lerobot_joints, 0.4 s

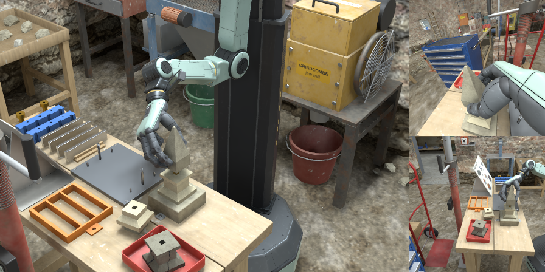R joints 23 -3 114 38 -71 15, 579 -19 172, 25 66 -71, 93 -36 -1, 47, tips 20 22 149, 31 89 150, 8 89 150, -14 52 67. Torso joints 729. Camera 1648 457 1023, -78 -28 -56, -34 94 0
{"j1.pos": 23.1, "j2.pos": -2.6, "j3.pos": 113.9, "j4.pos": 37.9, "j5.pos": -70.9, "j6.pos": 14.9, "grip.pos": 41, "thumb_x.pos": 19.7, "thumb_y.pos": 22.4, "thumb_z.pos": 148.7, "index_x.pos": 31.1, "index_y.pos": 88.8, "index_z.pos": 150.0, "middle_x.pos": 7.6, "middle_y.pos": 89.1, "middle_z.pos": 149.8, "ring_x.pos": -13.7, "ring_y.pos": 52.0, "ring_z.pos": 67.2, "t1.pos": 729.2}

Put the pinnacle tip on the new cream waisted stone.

{"j1.pos": 23.2, "j2.pos": -3.0, "j3.pos": 112.7, "j4.pos": 38.3, "j5.pos": -69.6, "j6.pos": 13.8, "grip.pos": 28, "thumb_x.pos": 24.8, "thumb_y.pos": 61.6, "thumb_z.pos": 136.7, "index_x.pos": 29.1, "index_y.pos": 67.6, "index_z.pos": 145.0, "middle_x.pos": 7.2, "middle_y.pos": 68.8, "middle_z.pos": 142.8, "ring_x.pos": -13.7, "ring_y.pos": 52.1, "ring_z.pos": 67.2, "t1.pos": 729.3}
